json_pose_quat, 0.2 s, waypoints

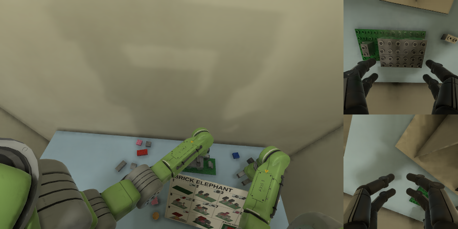R 357 -314 129, 0 0 -100, -56 83 0, 24, tips 18 -20 146, 18 20 146, -18 20 146, -18 -19 146. L 449 -64 79, 10 0 -99, -7 100 -1, 105, tips 18 60 147, 18 -60 147, -18 -60 146, -18 60 147. Base. Camera 104 11 929, 57 10 -81, 17 -99 0
{"right": {"position": [0.357, -0.314, 0.129], "rotation": [0.001, -0.292, 0.957, 0.002], "gripper": 0.024, "thumb": [0.018, -0.020, 0.146], "index": [0.018, 0.020, 0.146], "middle": [-0.018, 0.020, 0.146], "ring": [-0.018, -0.019, 0.146]}, "left": {"position": [0.449, -0.064, 0.079], "rotation": [0.052, -0.035, 0.998, -0.002], "gripper": 0.105, "thumb": [0.018, 0.060, 0.147], "index": [0.018, -0.060, 0.147], "middle": [-0.018, -0.060, 0.146], "ring": [-0.018, 0.060, 0.147]}, "base": [0.000, 0.000, 0.000]}

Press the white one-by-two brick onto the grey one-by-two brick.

{"right": {"rotation": [0.001, -0.292, 0.957, 0.001], "middle": [-0.018, 0.019, 0.146]}, "left": {"position": [0.449, -0.064, 0.091], "rotation": [0.051, -0.034, 0.998, -0.002], "gripper": 0.104, "index": [0.018, -0.061, 0.147], "middle": [-0.018, -0.059, 0.146], "ring": [-0.018, 0.060, 0.146]}}
